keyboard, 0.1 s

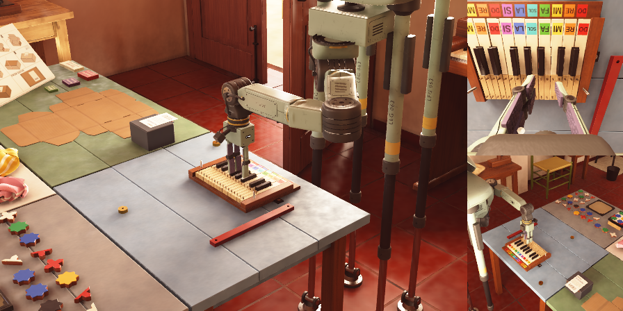R -11 918 1745, 0 100 1, 62 1 -78, 36. Base. Camera 999, -1 45 89, 100 3 0

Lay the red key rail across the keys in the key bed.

> d6 s24 x1
